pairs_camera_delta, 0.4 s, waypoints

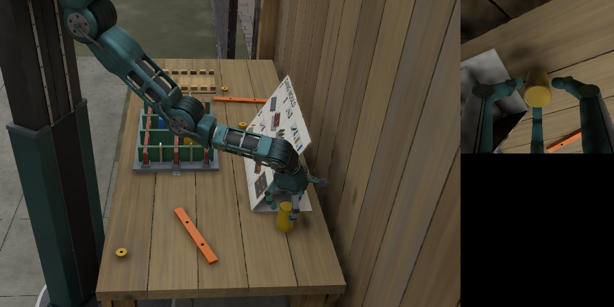R 166 161 1485, -4 81 58, -73 37 -58, 57, tips 0 -37 153, 32 18 152, -32 19 153. Base. Camera 1054, 5 -81 -58

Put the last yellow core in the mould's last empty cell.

position x=+0 y=+0 z=+0 grip=-15 thumb thumb_x=+0 thumb_y=+9 thumb_z=+0 index index_x=-7 index_y=-4 index_z=+0 middle middle_x=+8 middle_y=-5 middle_z=+0
